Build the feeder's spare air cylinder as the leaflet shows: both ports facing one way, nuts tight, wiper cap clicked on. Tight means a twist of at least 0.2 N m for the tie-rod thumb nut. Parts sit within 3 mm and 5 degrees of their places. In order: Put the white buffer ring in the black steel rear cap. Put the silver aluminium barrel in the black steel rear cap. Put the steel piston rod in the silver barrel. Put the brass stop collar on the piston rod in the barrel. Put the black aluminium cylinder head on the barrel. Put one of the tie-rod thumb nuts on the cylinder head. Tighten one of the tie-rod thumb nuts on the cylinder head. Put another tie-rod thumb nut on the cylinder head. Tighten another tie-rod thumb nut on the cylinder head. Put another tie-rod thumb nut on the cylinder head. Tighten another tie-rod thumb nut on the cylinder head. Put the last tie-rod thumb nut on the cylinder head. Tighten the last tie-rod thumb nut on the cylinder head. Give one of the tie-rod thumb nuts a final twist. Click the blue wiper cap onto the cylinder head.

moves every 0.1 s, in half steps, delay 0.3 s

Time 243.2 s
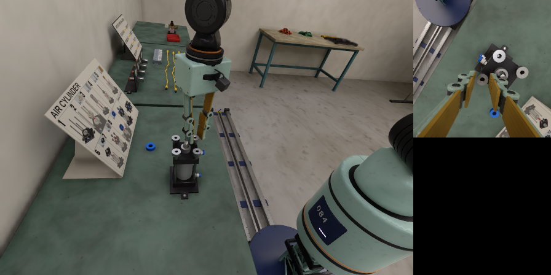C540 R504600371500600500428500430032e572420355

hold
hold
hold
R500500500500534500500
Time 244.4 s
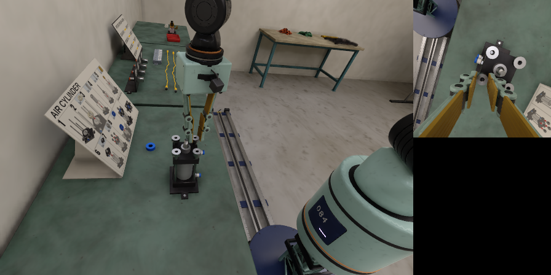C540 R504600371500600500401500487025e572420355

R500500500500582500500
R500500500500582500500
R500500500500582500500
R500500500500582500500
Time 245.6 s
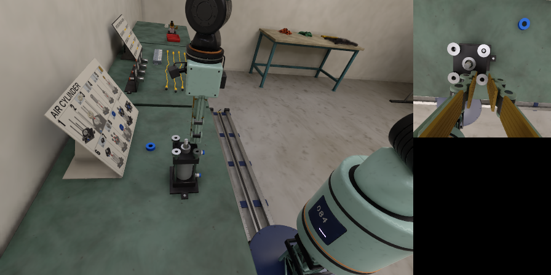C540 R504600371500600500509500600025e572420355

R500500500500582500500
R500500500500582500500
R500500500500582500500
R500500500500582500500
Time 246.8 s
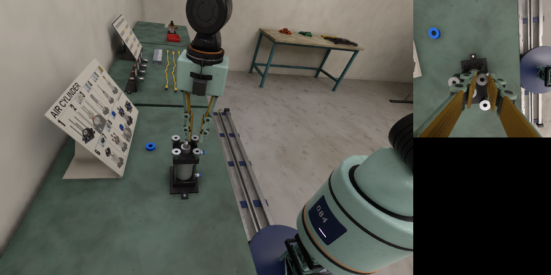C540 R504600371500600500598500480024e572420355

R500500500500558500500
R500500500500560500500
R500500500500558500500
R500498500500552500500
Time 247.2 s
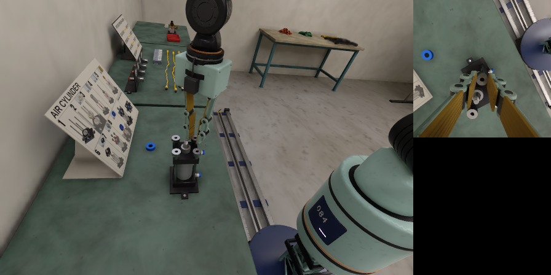C540 R504600371500600500582500443025e572420355

R500498500500546500500
R500498500500536500500
R500498500501526502500
R500500500501516502500
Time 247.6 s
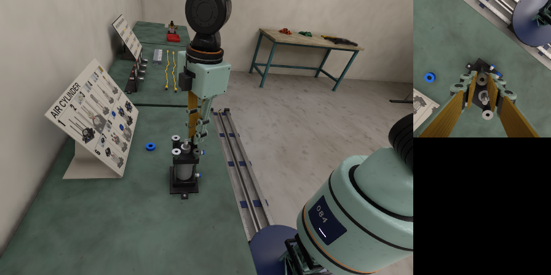C540 R504600371500600500554500416024e572420355

hold
hold
R500500500499502498510
R500500500499502498508
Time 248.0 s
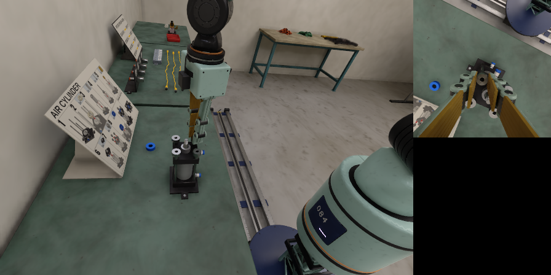C540 R504600371499600501544501410024e572420355

hold
hold
hold
hold
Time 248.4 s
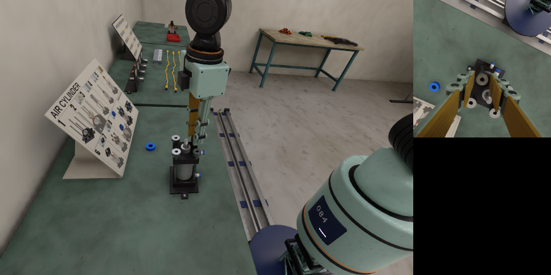C540 R504600371500600500543500410033e572420355

R500484500
R500468500500496500500
R497460499500482500500
R491466500500464500500
R484476498500446500500
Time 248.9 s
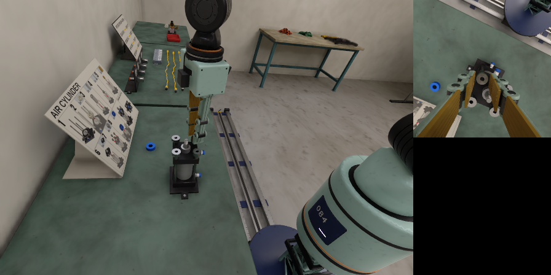C540 R504597371500600500544500410033e574419354

R481488497500430500503
R479498496499424498500
R479498498500422500500
R481498497500422500500
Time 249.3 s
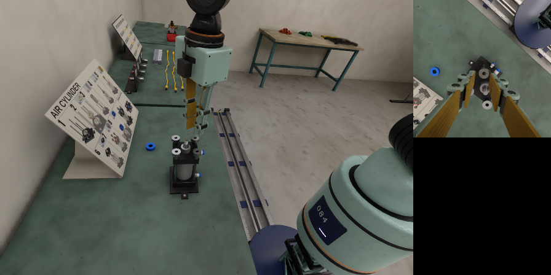C540 R501591371500600500579500439033e577417353

R483498497500424500500
R481498497498424501500
R481498497498424501500
R481498497500424500500
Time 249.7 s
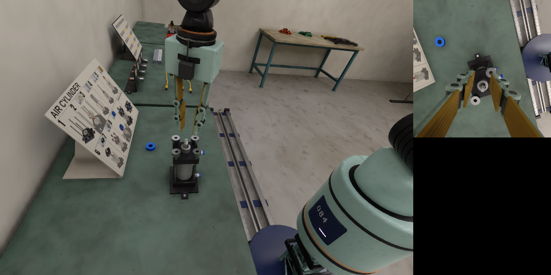C540 R497591370500600500599500486036e574419353

R481500497500422500500
R481500497500422500500
R479502498501424502500
R480508496501430502500
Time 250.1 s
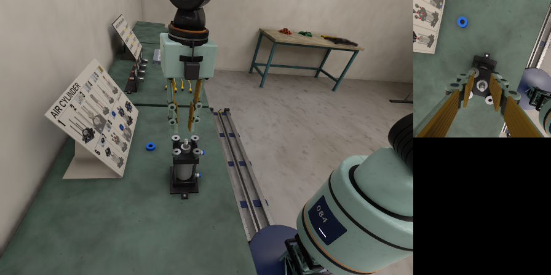C540 R493591369501600500590500543036e572420353

R483514497498440501500
R488528499498464501500
R496542500
R502538499
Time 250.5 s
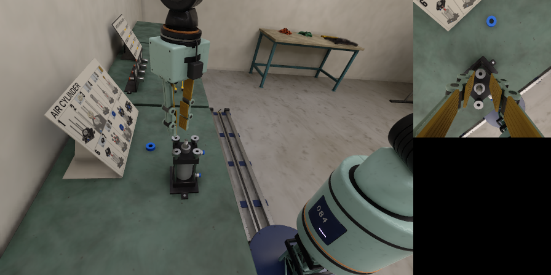C540 R489592369500600500557500583036e568422353

R500526500501500502480
R503512501
hold
hold
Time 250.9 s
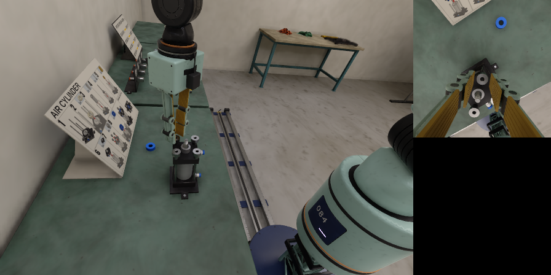C540 R489600369500600500551500586034e563425354

hold
hold
hold
hold
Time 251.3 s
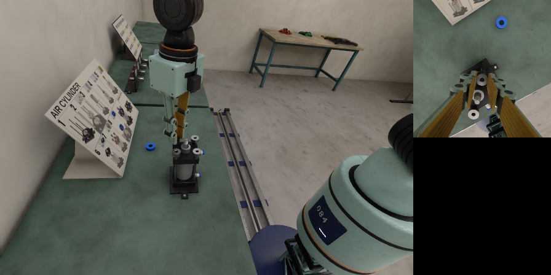C540 R489600369500600500552500586024e563425354

R500498500500536500500
R500498500500570500500
R500498500500582500500
R500498500500582500500
R500498500500584500500
R500498500500576500500
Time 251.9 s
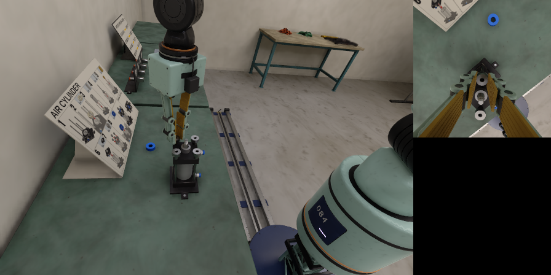C540 R489600369500600500577500564024e563425354

R500500500500566500500
R500500500500558500500
R500500500500556500500
R500500500500556500500
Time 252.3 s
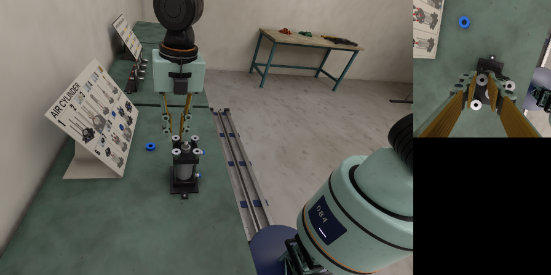C540 R489600369500600500599500512025e563425354

R499500498500558500500
R500500500500558500500
R500500500500558500500
R500498500501556502500
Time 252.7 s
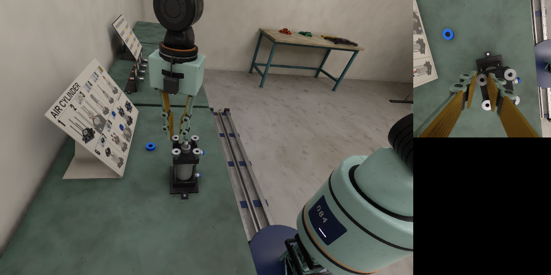C540 R489600369500600500596500471025e563425354

R500498500501556502500
R500498500500554500500
R498500501500550500500
R498500501500540500500
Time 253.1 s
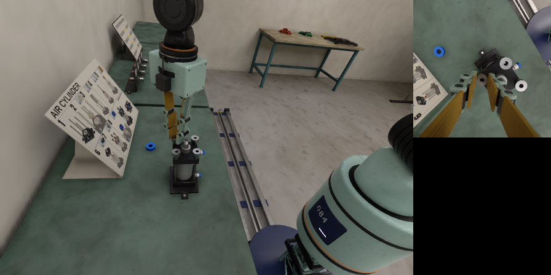C540 R489600369499600500572501431025e563425354

R500500500500528500500
R500500500500514500500
hold
hold
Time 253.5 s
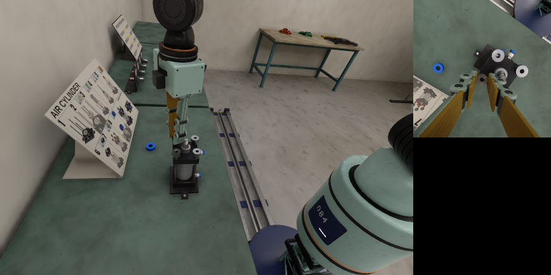C540 R489600369500600500550500413024e563425354

R500500500500518500500
R500500500500530500500
R500500500501524502500
hold
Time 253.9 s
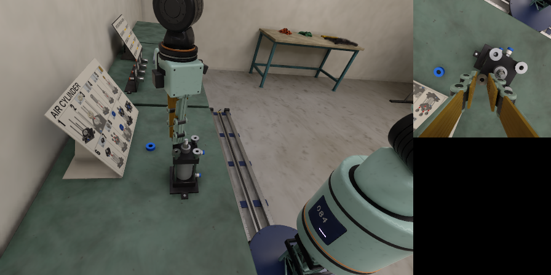C540 R489600369500600500546500411024e563425354

R500498500500504500500
hold
hold
hold
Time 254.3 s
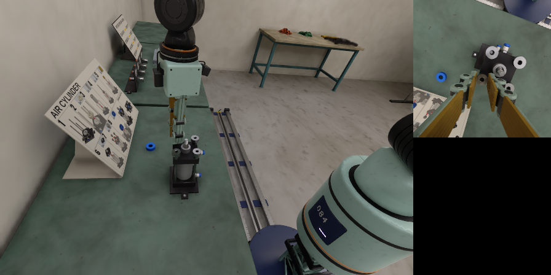C540 R489600369499600500534501406024e563425354

hold
hold
hold
hold
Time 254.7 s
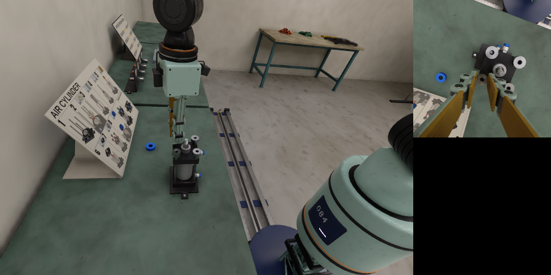C540 R489600369500600500534501406024e563425354

R500496500500518500500
R500496500500532500500
R500498500500524500500
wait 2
R501498502500502500510
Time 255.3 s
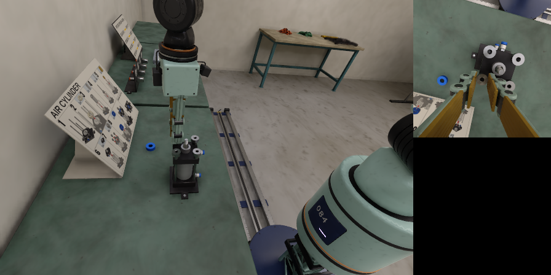C540 R489600369500600500521500402025e563425354

R501498502500502500508
hold
R500498500
hold
hold
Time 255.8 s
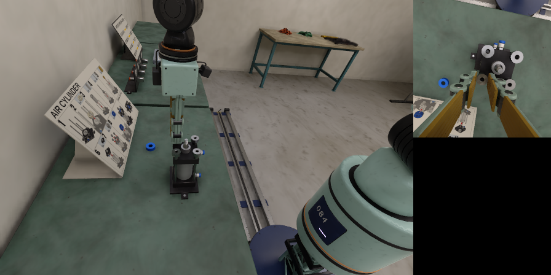C540 R489600369500600500520500402033e563425354

hold
hold
hold
R500502500
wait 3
R500484500
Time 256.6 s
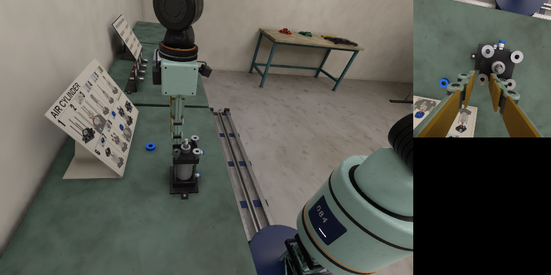C540 R489600369500600500520500402033e563425354

R498468501
R491454509
R479456522
R455476547
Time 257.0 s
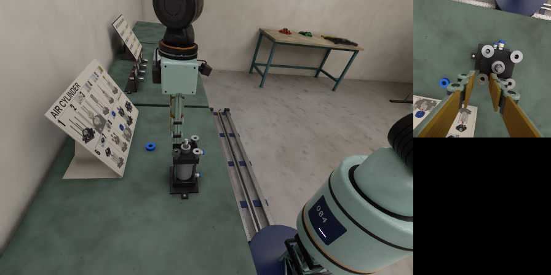C540 R489597369500600500520501402033e565423353

R436506566500502500523
R427536577
R431552575500500500500
R436568568
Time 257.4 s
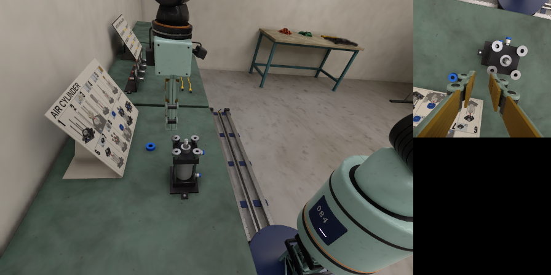C540 R480592378500600500519500402033e563425357

R440582562
R451592553
R460600542
R472604530
